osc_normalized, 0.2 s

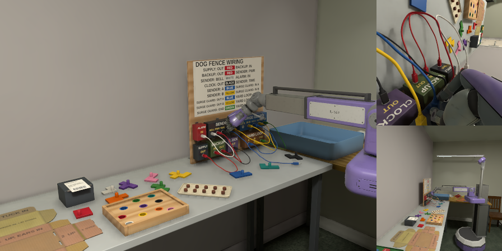R 859 -242 169, 70 -29 -65, 15 95 -27, 0, tips 17 41 120, 16 62 122, 7 33 70, -8 29 64, -17 31 57. Base. Camera -140 1327 626, 62 -75 -22, -78 -63 -3

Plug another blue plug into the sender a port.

[0.029, -0.009, 0.001, -0.004, -0.011, 0.016, 0.99, -0.004, -0.010, 0.008, 0.000, 0.000, 0.000, 0.000, 0.000, 0.000, 0.000, 0.000, 0.000, 0.000, 0.000, 0.000, 0.000, 0.000, 0.000]
